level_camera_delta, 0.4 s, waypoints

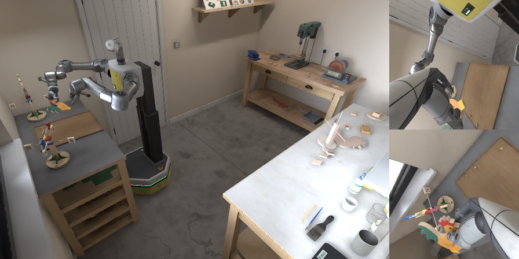R -1030 859 1504, 64 21 -74, -41 91 -10, 6, tips 17 39 134, 26 61 135, 7 61 135, -11 47 60. L -885 844 1477, -52 85 -10, 23 3 -97, 26, tips 15 -22 122, 17 -80 124, 7 -47 80, -11 -44 71. Base. Camera 2081, 0 59 81, 100 0 0

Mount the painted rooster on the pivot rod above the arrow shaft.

R505464427486491541494t503526489i497486495m499488494r500500500 L547465434500501499501t500501500m500500499r500500499 B501500500
